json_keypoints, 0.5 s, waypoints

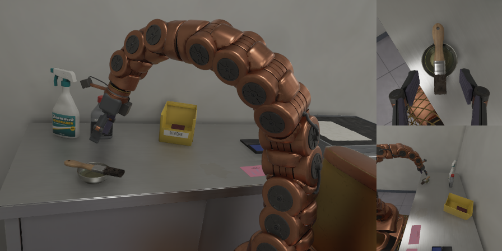R 461 -376 158, 29 -16 -94, -46 -89 0, 62. Camera 525 430 493, -36 -87 -33, -93 34 14
{"arm": {"points": [425.8, -356.8, 271.5, 479.6, -339.4, 158.0, 441.7, -411.7, 158.3]}}

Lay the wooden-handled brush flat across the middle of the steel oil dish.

{"arm": {"points": [425.4, -357.6, 279.5, 479.1, -339.3, 166.2, 442.0, -411.9, 166.2]}}
